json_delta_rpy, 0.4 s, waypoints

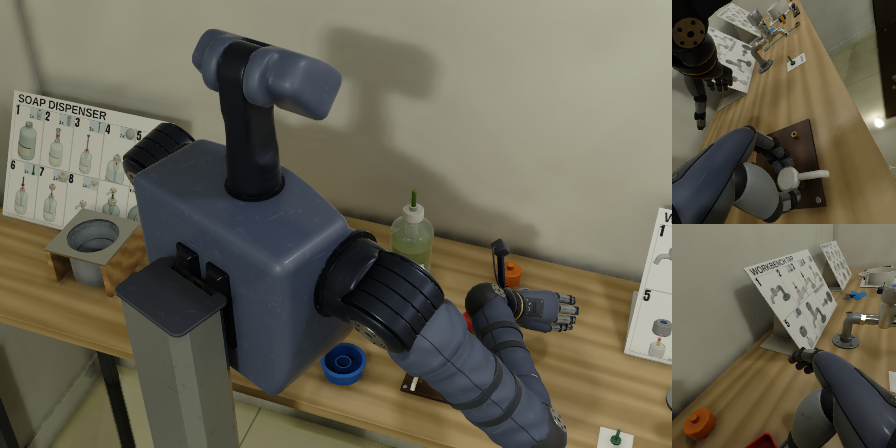R 592 -172 976, 59 39 -71, 56 -83 0, 96, tips 16 -23 117, 21 117 117, 4 117 119, -13 118 115, -28 113 96. L 368 -72 907, 0 0 -100, -66 75 0, 25, tips 15 -25 125, 24 -65 126, 6 -66 125, -9 -41 57, -21 -40 52. Base. Camera -577 -716 2201, 57 52 -64, 67 -74 -1

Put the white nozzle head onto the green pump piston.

{"right": {"position": {"x": -0.1, "y": 0.1, "z": 0.1}, "thumb": {"thumb_x": -0.1, "thumb_y": -0.2, "thumb_z": -0.1}, "middle": {"middle_x": 0.0, "middle_y": 0.0, "middle_z": -0.1}, "ring": {"ring_x": 0.0, "ring_y": 0.2, "ring_z": -0.1}, "little": {"little_x": -0.5, "little_y": 2.2, "little_z": -2.0}}, "left": {"position": {"x": 23.5, "y": 21.0, "z": 56.7}, "rotation": {"roll": -0.1, "pitch": 0.0, "yaw": -0.9}, "grip": 0.11, "thumb": {"thumb_x": 1.0, "thumb_y": -13.0, "thumb_z": -3.0}, "index": {"index_x": -1.0, "index_y": 6.6, "index_z": -1.8}, "middle": {"middle_x": -0.1, "middle_y": 4.7, "middle_z": -1.7}, "ring": {"ring_x": -1.0, "ring_y": -1.0, "ring_z": -1.0}, "little": {"little_x": 0.2, "little_y": -0.3, "little_z": -0.8}}, "base": {"forward": 0.2, "left": 0.0, "turn_left": 0.0}}
